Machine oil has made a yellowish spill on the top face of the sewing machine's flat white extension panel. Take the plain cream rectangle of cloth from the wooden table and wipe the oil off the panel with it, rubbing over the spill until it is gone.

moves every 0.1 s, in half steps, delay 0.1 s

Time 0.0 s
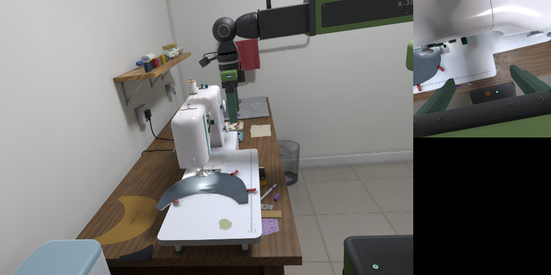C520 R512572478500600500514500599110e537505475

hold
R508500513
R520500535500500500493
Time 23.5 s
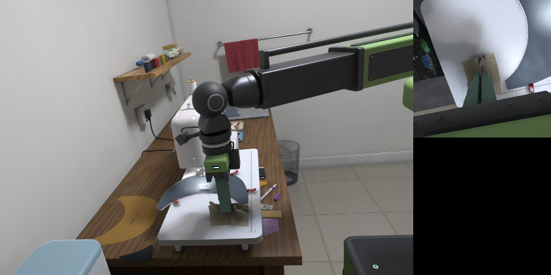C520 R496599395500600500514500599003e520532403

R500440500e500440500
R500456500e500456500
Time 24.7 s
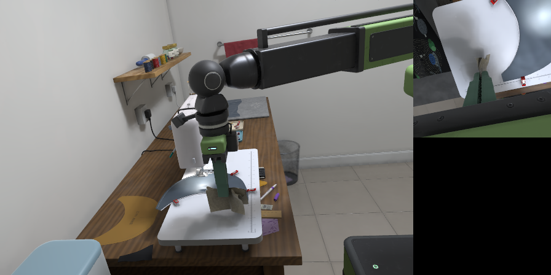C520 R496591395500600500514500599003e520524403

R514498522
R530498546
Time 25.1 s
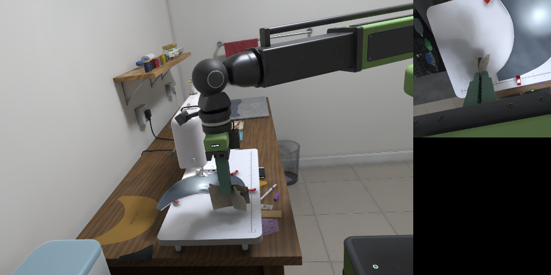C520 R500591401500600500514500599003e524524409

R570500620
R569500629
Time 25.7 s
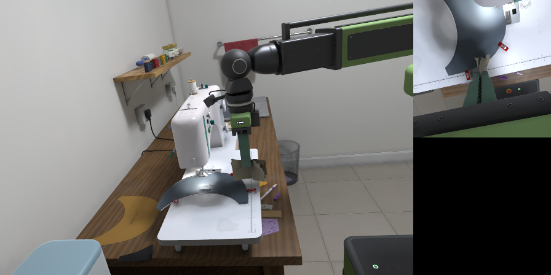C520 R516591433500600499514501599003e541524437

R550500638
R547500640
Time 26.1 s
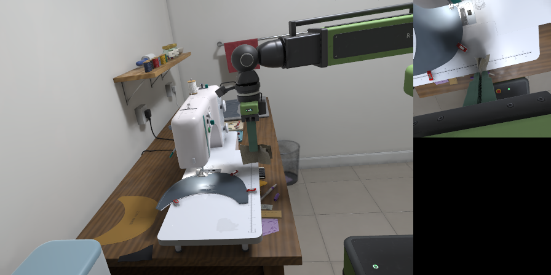C520 R523591456500600499514501599003e549524457

R539500642
R535500644
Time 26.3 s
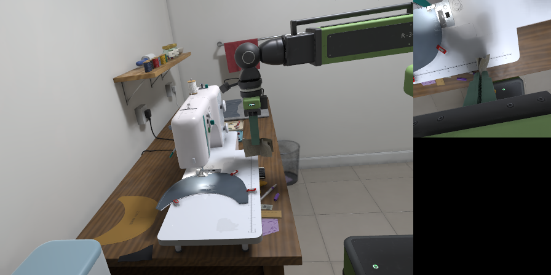C520 R526591468500600499514501599003e552524466

R533500645
R531500645
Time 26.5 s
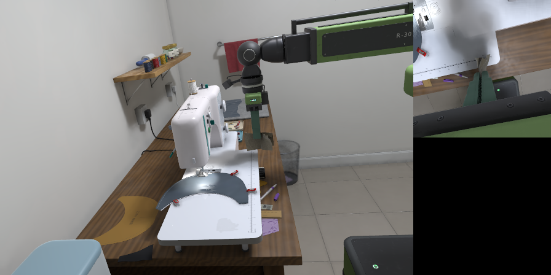C520 R529591480500600499514501599003e554524476

R531500645
R529500645
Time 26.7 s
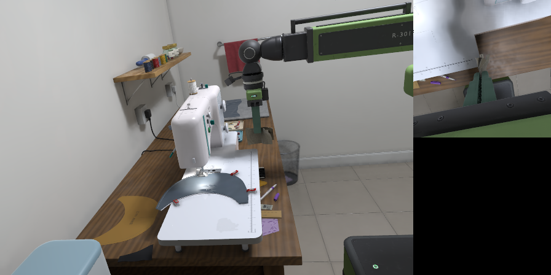C520 R532591492500600499514501599003e556524486

R529500645
R527500646
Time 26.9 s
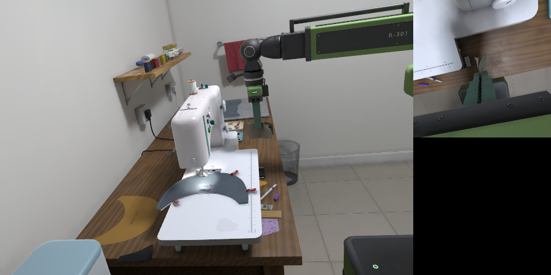C520 R534591504500600499514501599003e558524496

R525500644
R523500646
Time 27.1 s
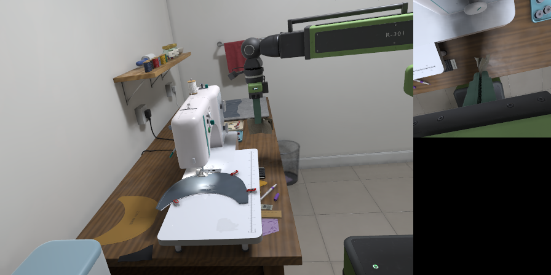C520 R536591516500600499514501599003e559524506

R523500646
R523500646
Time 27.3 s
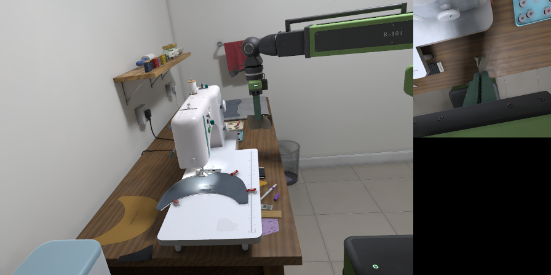C520 R538591528500600499514501599003e560524516

R523500646
R523500646
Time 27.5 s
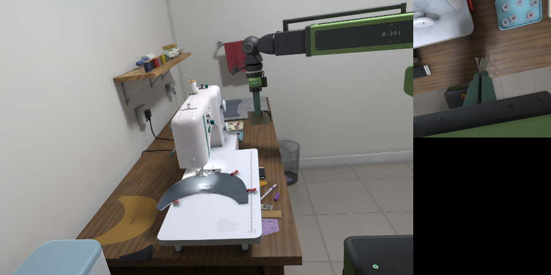C520 R539591540500600499514501599003e560524527

R523500646
R523500646
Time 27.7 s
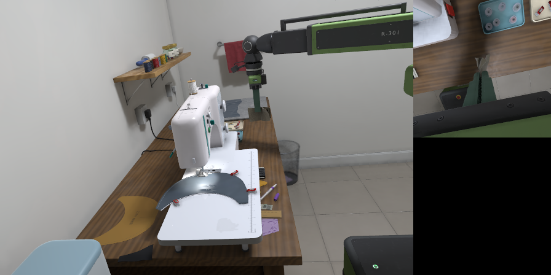C520 R541591552500600499514501599003e561524537

R521500644
R521500643
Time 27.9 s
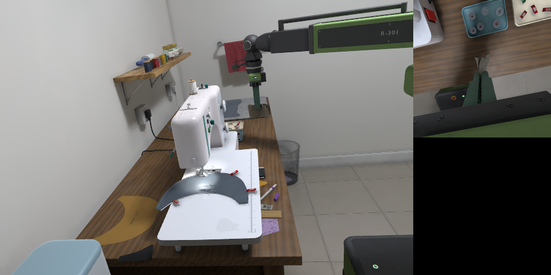C520 R543591564500600500514500599003e562524548

R518500625
R516500601
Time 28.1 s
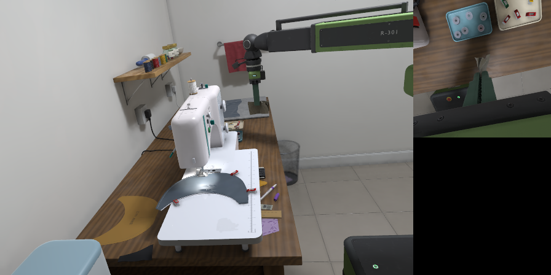C520 R544591576500600500514500599003e562524559

R510500563
hold
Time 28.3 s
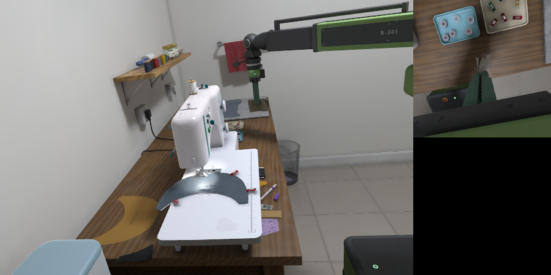C520 R545591582500600500514500599003e563524565

hold
hold
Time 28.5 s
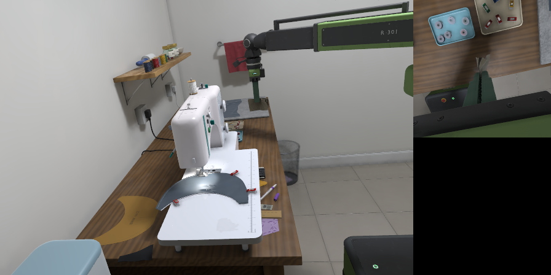C520 R546591584500600500514500599003e563524566

hold
hold
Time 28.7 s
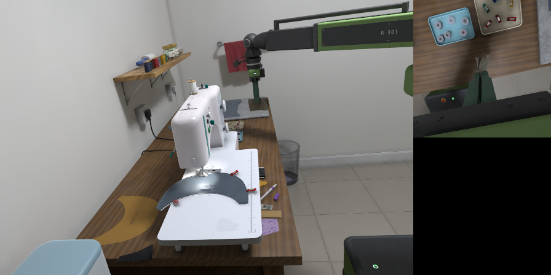C520 R546591584500600500514500599003e563524565

hold
hold
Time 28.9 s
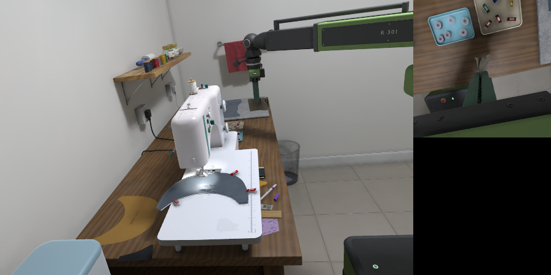C520 R546591583500600500514500599003e563524565

hold
R500506500e500508502
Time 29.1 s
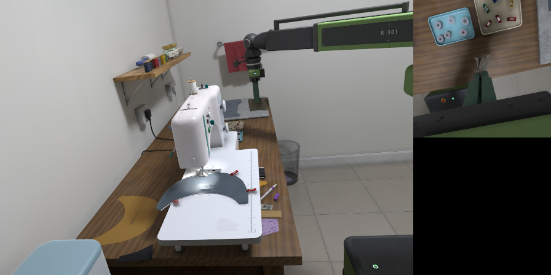C520 R545591583500600500514500599003e563524565

R500520500e500520502
R500536500e500536502
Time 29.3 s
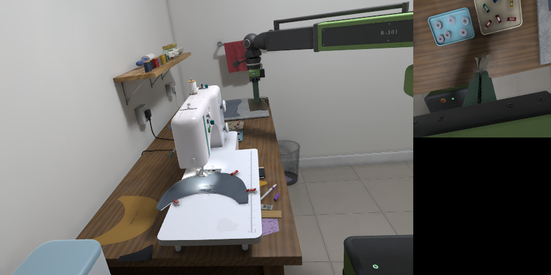C520 R546592583500600500514500599003e563525565

R498554500e500548502
R498566500e500556502
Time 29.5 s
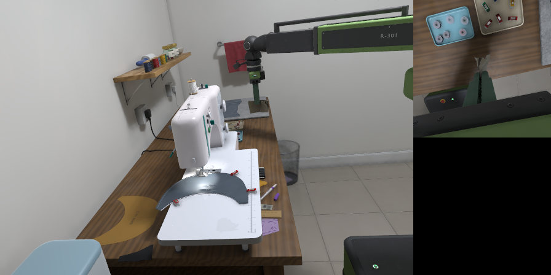C520 R545596583500600500514500599003e563529565

R500572500e500558500
R500570500e500558500
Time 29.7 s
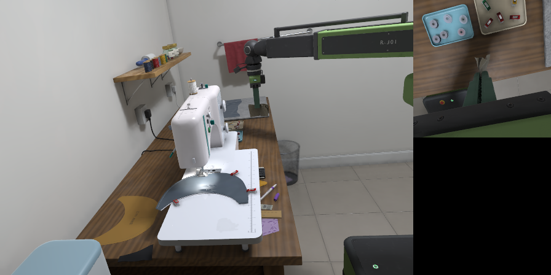C520 R545601584500600500514500599003e563534565

R500572500e500558500
R500572500e500558500
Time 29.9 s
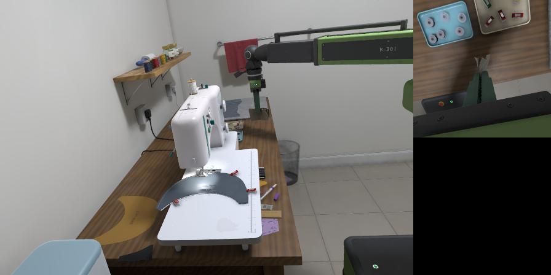C520 R545606584500600500514500599003e563539565

R500572500e500558500
R500572500e500558500
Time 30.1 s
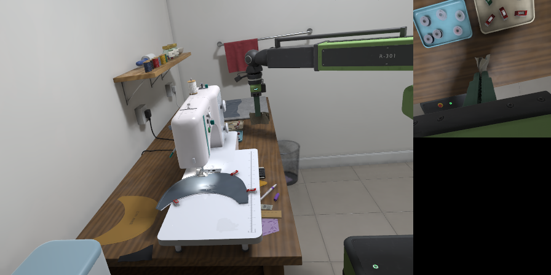C520 R545611584500600500514500599003e563544565

R500572500e500558502
R500572500e500558502
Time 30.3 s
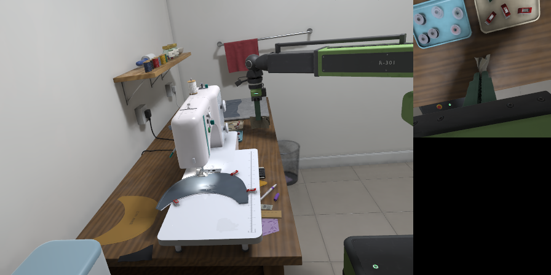C520 R545616584500600500514500599003e563549565

R500568500e500558500
R500560500e500558500
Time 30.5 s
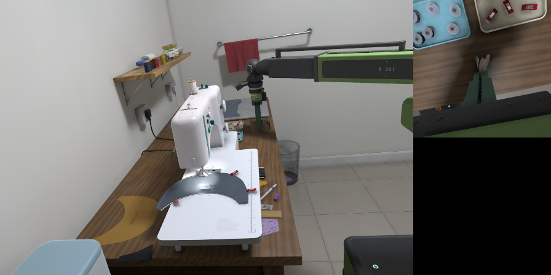C520 R545621584500600500514500599003e563554565

R500544500e500544500
hold
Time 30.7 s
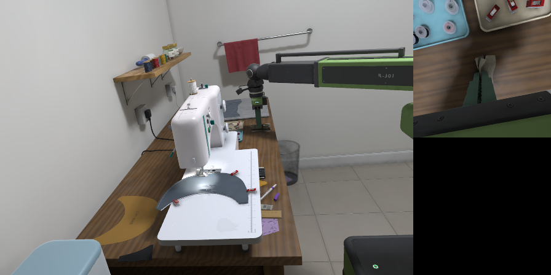C520 R545626584500600500514500599003e563559565

hold
hold
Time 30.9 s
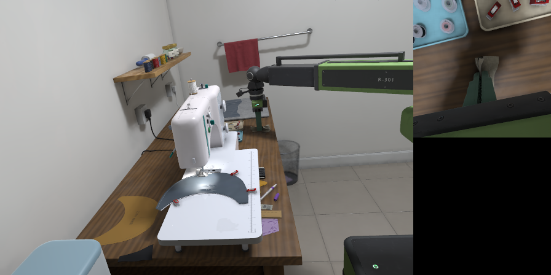C520 R546626583500600500514500599003e563560565

hold
R498500500500498500540
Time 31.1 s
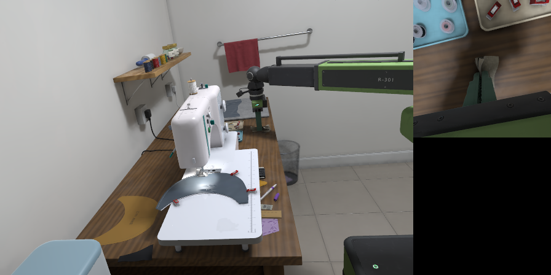C520 R546626583500600500514500599003e563559565

R498502500500498500540
R498500500500500500540
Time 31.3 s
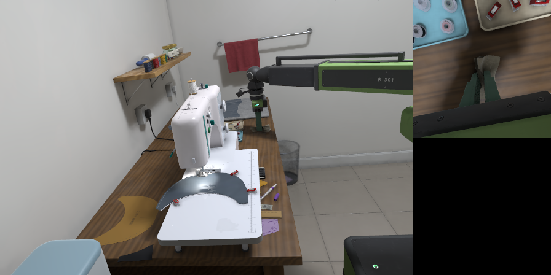C520 R545627583500600500514500599025e563559565

R500500500500500500540
R500500500500500500530
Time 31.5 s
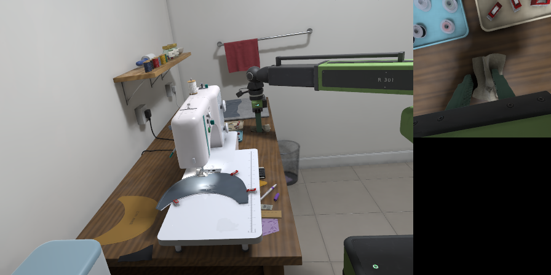C520 R545626583500600500514500599054e563559565

hold
hold
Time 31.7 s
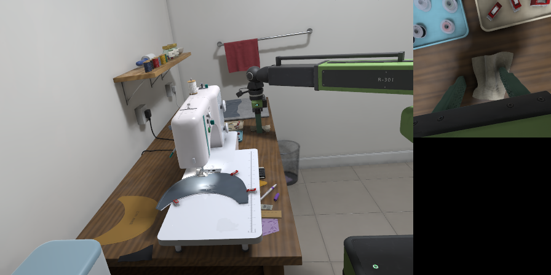C520 R545627583500600500514500599070e563560565

hold
hold
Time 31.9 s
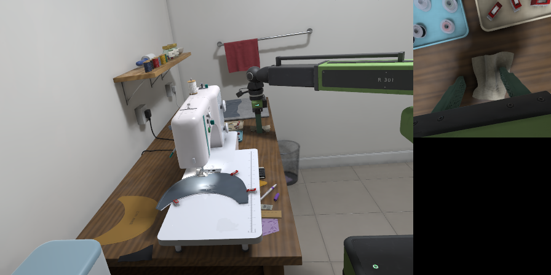C520 R545627583500600500513500599070e563560565

hold
hold
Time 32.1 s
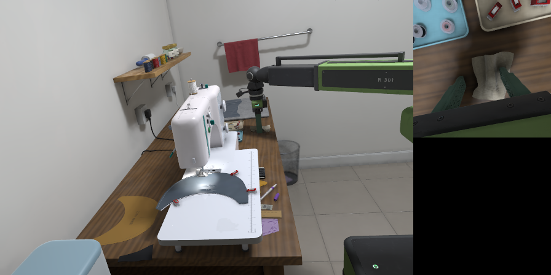C520 R545627583500600500514500599070e563560565

hold
hold
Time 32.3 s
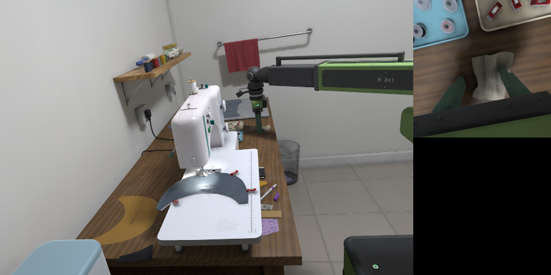C520 R545627583500600500514500599070e563560565

hold
R500498502
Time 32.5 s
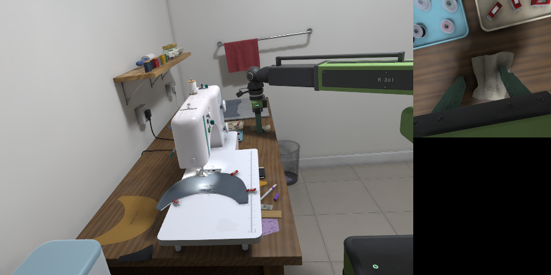C520 R545627583500600500514500599070e563560565

R500490502e502490502
R500474502e502474502
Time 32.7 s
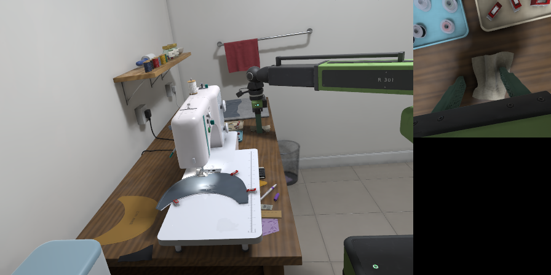C520 R545626584500600500514500599070e563559566

R500454500e502458500
R500436500e502446500
